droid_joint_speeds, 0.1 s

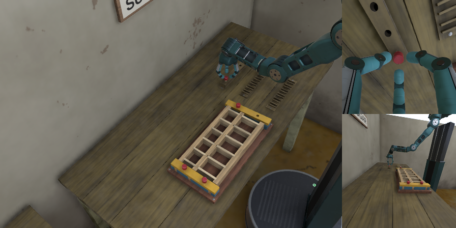R joints 24 29 62 -31 -65 -126, 523 -252 76, 0 1 -100, -32 95 1, 30, tips 0 -24 153, 20 12 153, -20 12 152. Torso joints 842. Base. Camera 226 967 1260, 30 -57 -77, -92 -39 -7

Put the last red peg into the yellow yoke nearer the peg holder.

[-0.02, 0.05, -0.32, -0.14, 0.23, 0.19, 0.79, 0.000, 0.000, 0.000, 0.000, 0.000, 0.000, 0.000, 0.000, 0.000, 0.000, 0.000, 0.000, 0.00]
